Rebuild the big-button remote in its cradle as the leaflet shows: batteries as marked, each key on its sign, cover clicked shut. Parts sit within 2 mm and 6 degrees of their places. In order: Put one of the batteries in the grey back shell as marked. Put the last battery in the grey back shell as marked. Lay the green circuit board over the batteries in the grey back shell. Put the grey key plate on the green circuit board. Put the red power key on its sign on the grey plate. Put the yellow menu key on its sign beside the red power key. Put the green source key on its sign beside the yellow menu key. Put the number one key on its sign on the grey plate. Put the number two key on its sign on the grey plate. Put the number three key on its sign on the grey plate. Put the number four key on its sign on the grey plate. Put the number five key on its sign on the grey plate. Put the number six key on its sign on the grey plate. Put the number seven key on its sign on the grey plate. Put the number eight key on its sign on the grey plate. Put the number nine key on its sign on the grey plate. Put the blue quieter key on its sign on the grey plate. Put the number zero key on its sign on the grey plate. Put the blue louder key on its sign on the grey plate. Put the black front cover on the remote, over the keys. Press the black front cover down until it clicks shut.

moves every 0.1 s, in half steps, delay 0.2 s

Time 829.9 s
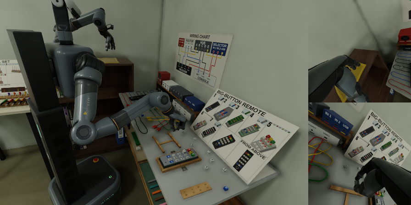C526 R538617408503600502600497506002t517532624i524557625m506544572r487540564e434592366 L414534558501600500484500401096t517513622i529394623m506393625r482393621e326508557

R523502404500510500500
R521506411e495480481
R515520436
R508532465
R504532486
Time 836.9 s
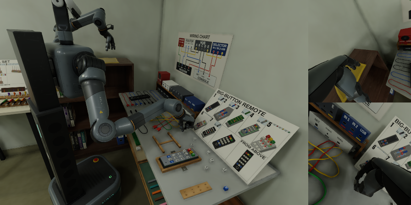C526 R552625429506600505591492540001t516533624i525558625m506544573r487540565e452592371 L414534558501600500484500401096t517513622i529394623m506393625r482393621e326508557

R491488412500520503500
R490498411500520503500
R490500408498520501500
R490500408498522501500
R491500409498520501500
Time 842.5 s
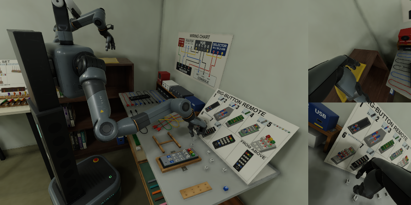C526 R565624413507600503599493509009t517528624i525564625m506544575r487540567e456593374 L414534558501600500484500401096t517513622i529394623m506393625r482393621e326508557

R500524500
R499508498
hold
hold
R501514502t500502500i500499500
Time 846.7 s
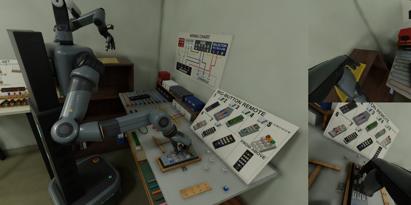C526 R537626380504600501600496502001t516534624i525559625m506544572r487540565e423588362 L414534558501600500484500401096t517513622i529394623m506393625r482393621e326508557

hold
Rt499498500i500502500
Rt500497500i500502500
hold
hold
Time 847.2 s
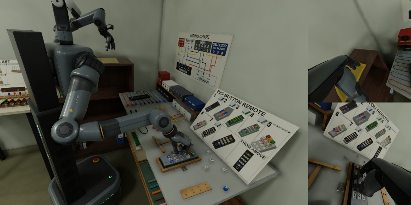C526 R537626380504600501600496502004t516532624i525561625m506544572r487540565e423588362 L414534558501600500484500401096t517513622i529394623m506393625r482393621e326508557

Rt500498500
R499500498
R497498500i500501500
hold
Rm500500501r500500501
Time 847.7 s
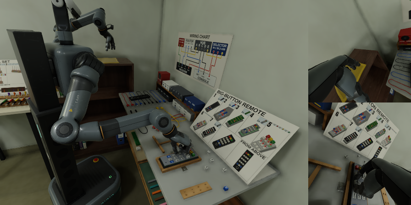C526 R536626380504600501600496502007t516530624i525562625m506544572r487540565e423587362 L414534558501600500484500401096t517513622i529394623m506393625r482393621e326508557

Rt500501500m500500502
Ri500499500r500500502
Rm500500502
R500498500
R500494500
R500488500
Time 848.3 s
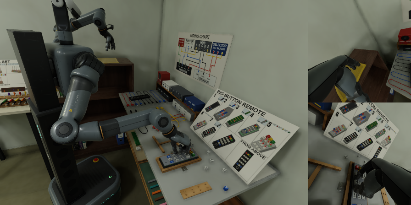C526 R536625380504600501600496502006t516530624i525562625m506544574r487540567e423587362 L414534558501600500484500401096t517513622i529394623m506393625r482393621e326508557

R500478500
R509474495500502500500i500501500
R537484486500508500500
R566496477500512500500t500499500i500502500
R587500471500516497500
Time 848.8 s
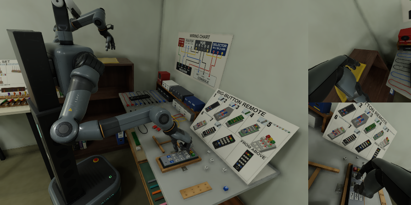C526 R538621380504600501600496501006t516530624i525562625m506544575r487540567e427587361 L413534558501600500484500401096t517513622i529394623m506393625r482393621e326508557

R596502466500518497500t500498500
R598500465500518497500i500501500
R596498466499520496500
R598498465499520496500e587486522
R596502466499520496500
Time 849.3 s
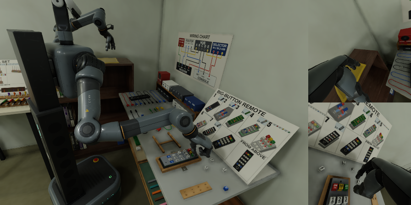C526 R562621371505600502599496485009t516529624i525564625m506544575r487540567e450587365 L414534558501600500484500401096t517513622i529394623m506393625r482393621e326508557

R586514469499518496500 L500500500
R570526475499514496500
R537536486497508497500
R512536496
R502524499499502498500
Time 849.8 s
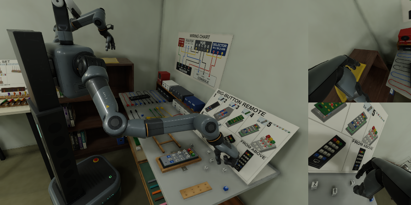C526 R585625364507600501595494470009t516528624i525564625m506544575r487540567e469584373 L414534558501600500484500401096t517513622i529394623m506393625r482393621e326508557

hold
hold
hold
R500514503
R501526502t501504500i500497500
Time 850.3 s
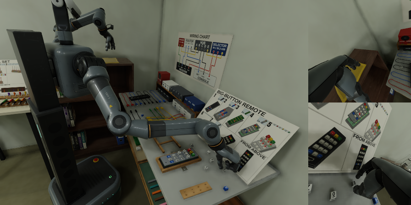C526 R585630363507600501595493469009t516528624i525564625m506544575r487540567e469585374 L414534558501600500484500401096t517513622i529394623m506393625r482393621e326508557

R501520502t501506500i500494500
Rt500506500
Rt500506500i499494500
Rt500502499i500498499
Rt501502499i500497499m500500499r500500499
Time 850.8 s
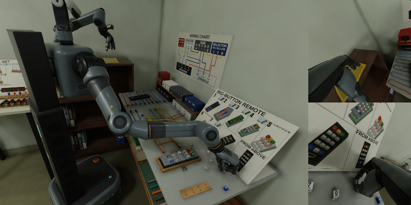C526 R585633364507600501595493469002t517533624i525560625m506544575r487540567e469586375 L413534558501600500484500401096t517513622i529394623m506393625r482393621e326508557

Rm500500498r500500498
hold
Rm500500498
hold
hold
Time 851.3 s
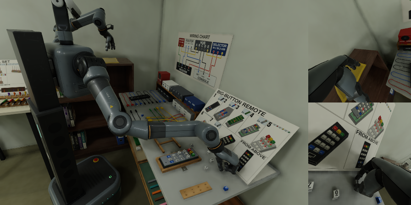C526 R585633364507600501595493469002t517533624i525559625m506544572r487540565e469586375 L413534558501600500484500401096t517513622i529394623m506393625r482393621e326508557

R500494500
R500482500500498500500
R497456500
R486438501500496500500
R453450512500490503500
R422474522500486503500
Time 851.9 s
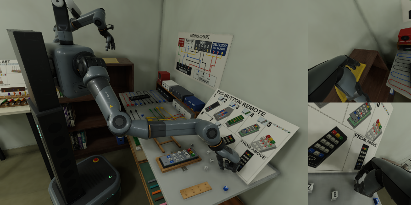C526 R585627364508600501595493470002t517533624i525559625m506544572r487540565e468584372 L414534558501600500484500401096t517513622i529394623m506393625r482393621e326508557

R406490527500484503500
R402498528501484504500e412510468
R402504528501484504500e413504472
R403504527501484504500
R406504527501484504500
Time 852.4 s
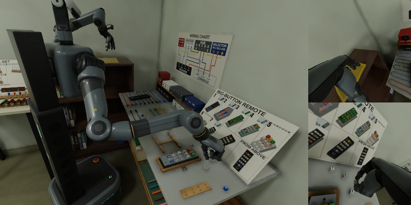C526 R563621370506600500598494483002t517533624i525559625m506544572r487540565e445587364 L413534558501600500484500401096t517513622i529394623m506393625r482393621e326508557

R413504526501486504500
R429506521
R449512516501496502500
R473520509
R493524503
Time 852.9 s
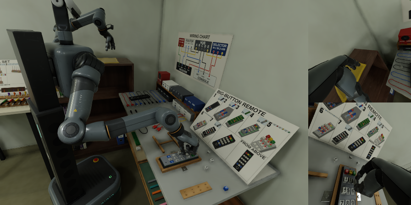C526 R540621376504600500600496494002t517533624i525559625m506544572r487540565e426588362 L413534558501600500484500401096t517513622i529394623m506393625r482393621e326508557

R498518501
R500506500
hold
hold
hold
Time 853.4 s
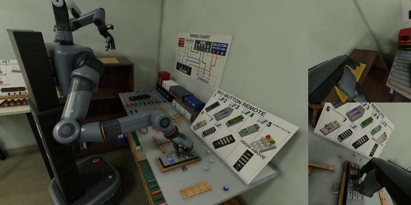C526 R538625377504600501600496495002t517533624i525559625m506544572r487540565e424588363 L413534558501600500484500401096t517513622i529394623m506393625r482393621e326508557

R500502497500498500500
hold
R500502500t500502499i500498499r500500499
R500502500t500501500i500499500r500500499
R500502500t500499500i500501500r500500501
Ri500502500r500500501
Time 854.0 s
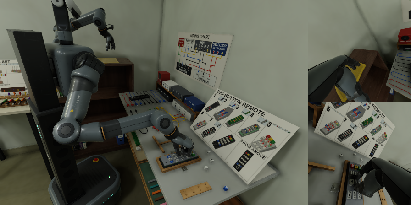C526 R538626377504600501600496495002t517533624i525559625m506544572r487540564e424588362 L413534558501600500484500401096t517513622i529394623m506393625r482393621e326508557

Rt500498500i500502500
Rt500497500i500502500
hold
Ri500502500
Rt500498500
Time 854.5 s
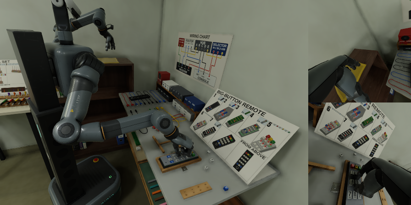C526 R538626377504600501600496495005t517531624i525561625m506544572r487540565e424588362 L413534558501600500484500401096t517513622i529394623m506393625r482393621e326508557

R497500500i500502500
R497498500
hold
Rt500501500m500500501
Rt500502500m500500502r500500501
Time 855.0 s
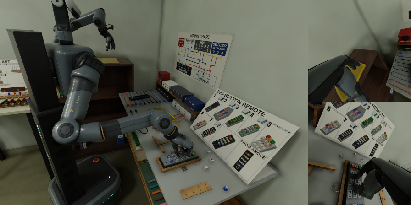C526 R538626376504600501600496495008t517529624i525563625m506544572r487540565e424588362 L414534558501600500484500401096t517513622i529394623m506393625r482393621e326508557

Ri500499500
Rr500500501
Rm500500501
hold
hold
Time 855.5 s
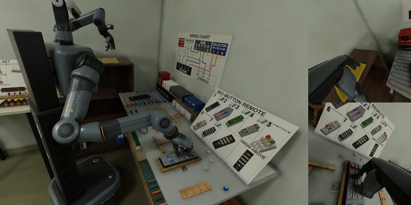C526 R538626377504600501600496495006t517531624i525562625m506544574r487540566e424588362 L414534558501600500484500401096t517513622i529394623m506393625r482393621e326508557

hold
Rr500500501
hold
R499498498
R499494498
R500488500
R500480500
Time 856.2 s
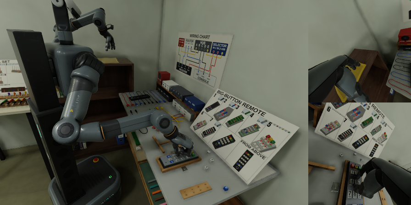C526 R538625376504600501600496495006t517531624i525562625m506544574r487540567e424588362 L414534558501600500484500401096t517513622i529394623m506393625r482393621e326508557

R498472507
R491472533500496500500
R484478559500492500500
R476488581500492500500
R470496593500490500500
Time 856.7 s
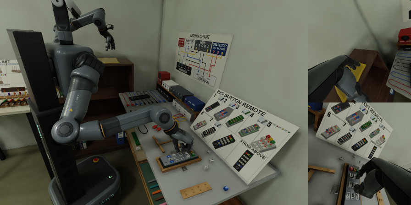C526 R536619381504600501600496497006t517531624i525562625m506544574r487540567e424587362 L414534558501600500484500401096t517513622i529394623m506393625r482393621e326508557

R468498598500490500500e498512510
R467500596502490499500t500499500i500501500
R468500598503490500500
R468500598501490502500
R468500598500490500500
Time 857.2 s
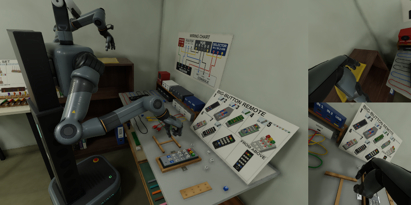C526 R528618407505600501600495506006t517530624i525562625m506544574r487540567e424592366 L413534558501600500484500401096t517513622i529394623m506393625r482393621e326508557

R468500598500490500500
R468500595501490502500
R468498595501490502500e532518521
R467498596502490499500e536518525
R468500598502490499500i500501500
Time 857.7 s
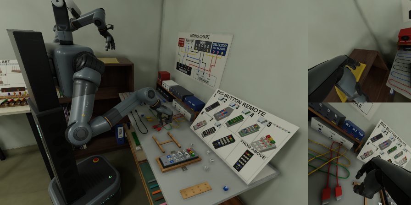C526 R520618434504600502599496516007t517530624i525563625m506544574r487540567e431597372 L413534558501600500484500401096t517513622i529394623m506393625r482393621e326508557

R470500596500490500500
R470500596501490502500
R468500595501490502500
R467500596500488500500t500499500
R467500596500488500500
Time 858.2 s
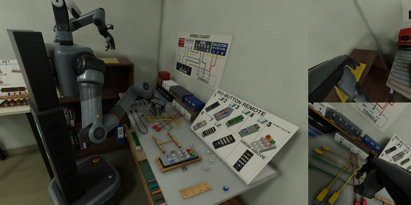C526 R511618461504600503597495524007t517530624i525564625m506544574r487540567e441604384 L414534558501600500484500401096t517513622i529394623m506393625r482393621e326508557

R468500598503490500500e537516562
R470500596503490500500e536512566
R468500595500490500500e531512570
R468500598500490500500
R470498596502490499500
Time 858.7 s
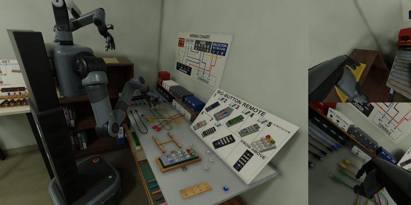C526 R502618488504600503594495534008t517529624i525564625m506544574r487540567e451609402 L414534558501600500484500401096t517513622i529394623m506393625r482393621e326508557

R468498595503490500500
R468500598503490500500
R470500596500490500500
R468500595500490500500e515488573
R468500598503490500500e531478567
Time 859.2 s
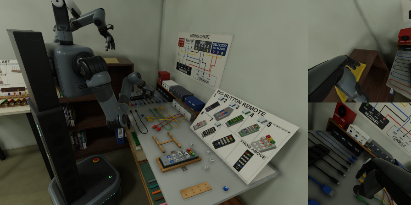C526 R494618515504600504590495543008t517529624i525564625m506544575r487540567e455609424 L413534558501600500484500401096t517513622i529394623m506393625r482393621e326508557

R470500596503490500500e540472565
R471500595502490499500e543464566
R471500595502490499500e542458569
R470500596503490500500e535454572
R470500596501490502500e532446572
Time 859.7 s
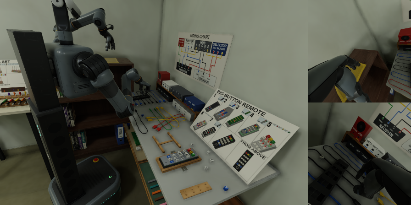C526 R485618542504600504586494551008t517529624i525564625m506544575r487540567e465600444 L414534558501600500484500401096t517513622i529394623m506393625r482393621e326508557

R470498596501490502500e532434575
R474502593503492500500e521432573
R478518582e496450565
R482534563
R489544534
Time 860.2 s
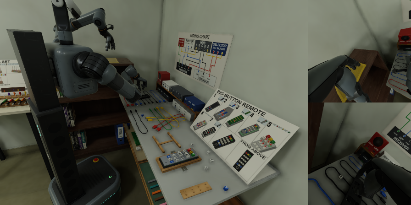C526 R476619569504600505581494558008t517529624i525564625m506544575r487540567e470584464 L414534558501600500484500401096t517513622i529394623m506393625r482393621e326508557

R496542511
R500526500
hold
hold
hold
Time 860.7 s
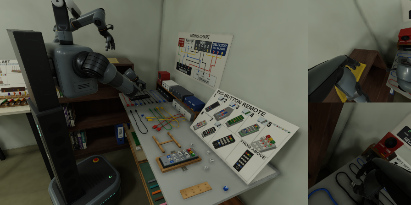C526 R474628575503600506581494558008t517529624i525564625m506544575r487540567e466584468 L414534558501600500484500401096t517513622i529394623m506393625r482393621e326508557

R500522503
R501538504t500503500i499497500
R500528503t500505500i499495500
Rt500505500i499495500
Rt501505500i500494500
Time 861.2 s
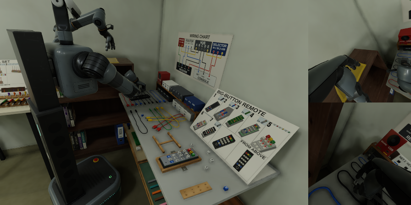C526 R474633576503600506581494558007t516530624i525562625m506544575r487540567e464584468 L414534558501600500484500401096t517513622i529394623m506393625r482393621e326508557

Rt501505500i500494500
Rt501502499i500497499r500500499
Rm500500499r500500498
Rm500500498
hold
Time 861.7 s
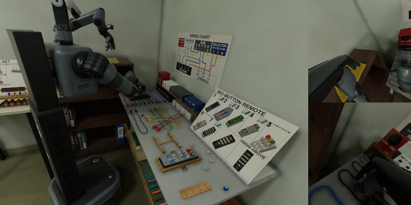C526 R474633576503600506581494558002t516532624i524558626m506544575r487540567e464585468 L413534558501600500484500401096t517513622i529394623m506393625r482393621e326508557

hold
R500496500
R502484499
R502456496
R504434489
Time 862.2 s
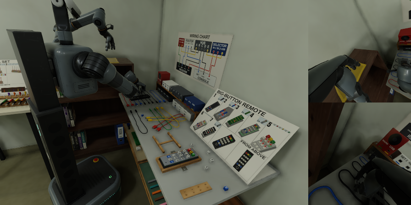C526 R474632576503600506581494558002t516532623i524558625m506544573r487540565e465584468 L413534558501600500484500401096t517513622i529394623m506393625r482393621e326508557

R512432464e540496473
R521446437e555502450
R529472418498502501500e550516434
R530492407498504501500e538526423
R531500401498506501500e530528416
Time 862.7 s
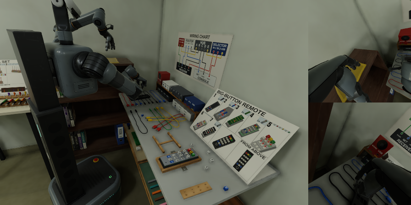C526 R478617566504600507581493558002t516532623i524558625m506544573r487540565e475585458 L413534558501600500484500401096t517513622i529394623m506393625r482393621e326508557

R529502402497508500500e525522416
R530502404497508500500
R530502404498508501500
R532502402498508501500
R532502402497508500500
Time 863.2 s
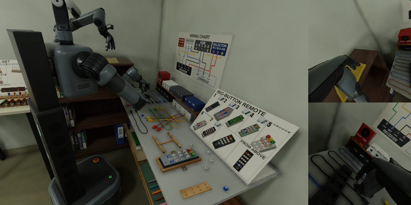C526 R486617540504600506585494553002t516532623i524558625m506544573r487540565e482592434 L413534558501600500484500401096t517513622i529394623m506393625r482393621e326508557

R532502402497508500500e511498409
R531502401498508501500e507492404
R530502404498508501500e500488405
R532500402498508501500
R532500402497506500500
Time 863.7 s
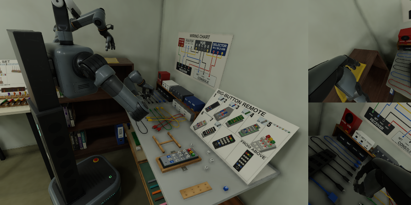C526 R495617513504600506588494546002t516532623i524558625m506544573r487540565e483591408 L414534558501600500484500401096t517513622i529394623m506393625r482393621e326508557

R530502404497506500500
R529502405498508501500
R530500404498508501500
R532500405498508501500
R530500407498508501500e465444412
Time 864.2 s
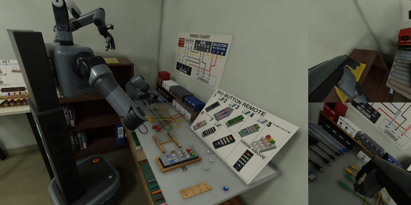C526 R504617486504600504591495540002t516532623i524558625m506544573r487540565e478582381 L414534558501600500484500401096t517513622i529394623m506393625r482393621e326508557

R530500404499508498500
R530502404499508498500
R532502405498508501500
R532502405498508501500
R530500404499508498500
